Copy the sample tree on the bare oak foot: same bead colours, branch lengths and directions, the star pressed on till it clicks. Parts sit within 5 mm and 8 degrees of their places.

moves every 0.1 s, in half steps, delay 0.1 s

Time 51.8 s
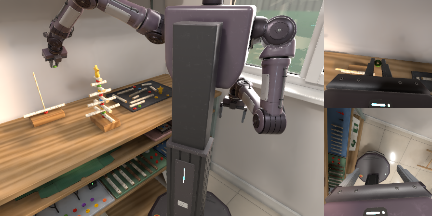C526 R598644501500600500590500457110e598591411 L343572533453575547570500571020e434486463

L431478424501496502500
L439484432
L456492448
R502500499 L473498464
L487500477
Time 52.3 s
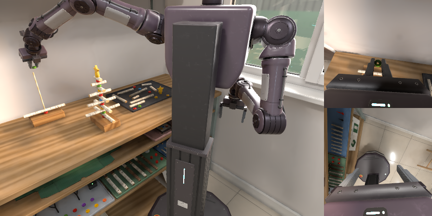C526 R598644501500600500590500457110e598591411 L328570517452574546569500572020e432491462

L495500489
hold
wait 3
L504498499
L504498501
hold
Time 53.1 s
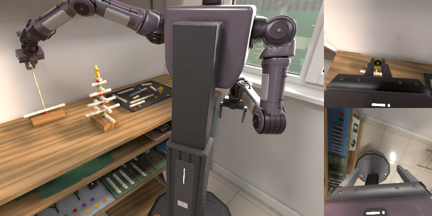C526 R598644501500600500590500457110e598591411 L327570516452574546569500572020e432491462

hold
hold
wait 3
L508498491
L514498484
L515502481
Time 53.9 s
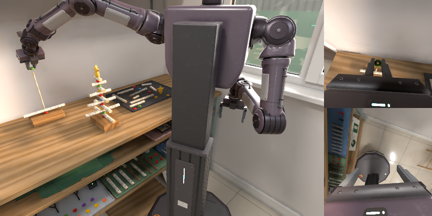C526 R598644501500600500590500457110e598591411 L329570514451574546569500572020e433491460

L512506484
L508508491
L503510497
L502516499
L502520499e493518498
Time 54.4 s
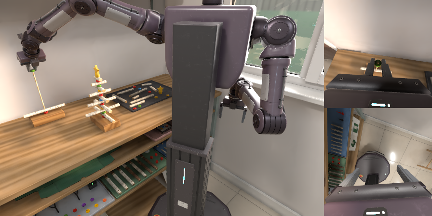C526 R598644501500600500590500457110e598591411 L330573512452574546569500572020e433491459

L502534499e489528497
L502552499
L502572499
L502586499
L502592499500500500500
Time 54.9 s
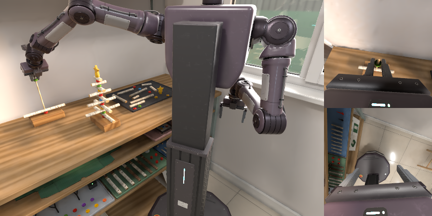C526 R598644501500600500590500457110e598591411 L330587512452574546569500572020e430499458

L504592499
L504590499
L501592498500500500500
L502590499
L502586499e501586510
